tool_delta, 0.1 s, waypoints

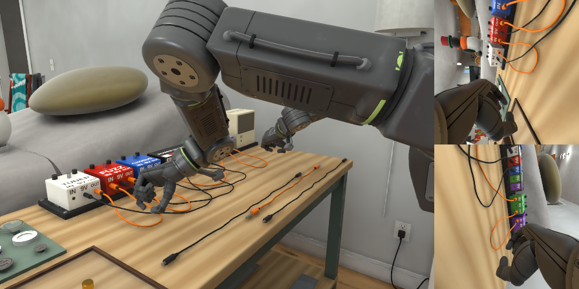R 199 298 1063, 33 77 55, -85 0 52, 7, tips 14 25 90, 15 54 92, 5 36 62, -8 34 55, -18 32 50. L -148 298 609, -36 76 -53, 83 0 -56, 7, tips 15 -25 90, 15 -54 92, 5 -36 62, -8 -34 55, -18 -33 50. Base. Camera 1135, 0 25 97, 100 1 0

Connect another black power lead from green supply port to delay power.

R501502501500500499499t500500500i500499500m500500500r500500500l500500500 L501499501500500500499t500499500i500501500m500500499r500500500l501500499 B423500500
